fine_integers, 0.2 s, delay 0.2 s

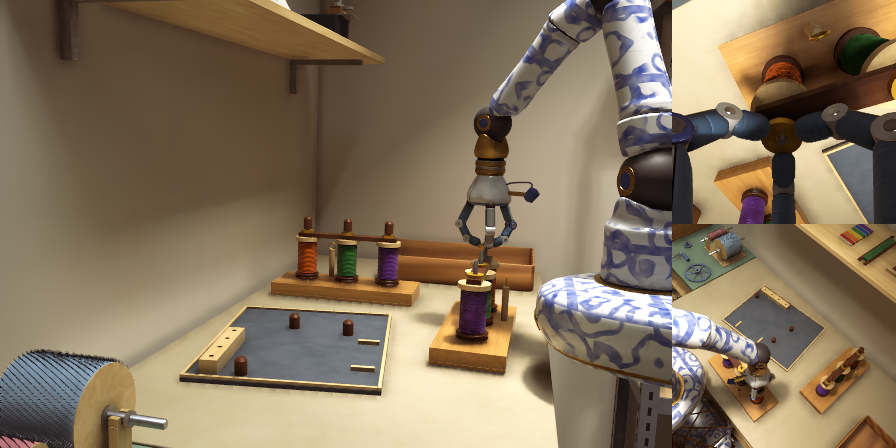R 330 -211 949, 0 -1 -100, 78 63 -1, 23, tips 0 -20 133, 16 8 132, -18 10 132. Base. Camera 257 1192 1189, 27 -95 -14, -96 -27 2
32964,-21070,94911,-13500,-28361,103,2308,0,-2016,13263,1563,841,13179,-1810,1007,13207,0,0,0

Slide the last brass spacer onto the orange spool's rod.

32901,-21025,92895,-13498,-28351,99,837,0,-859,12525,197,72,12121,-385,40,12204,2,23,1
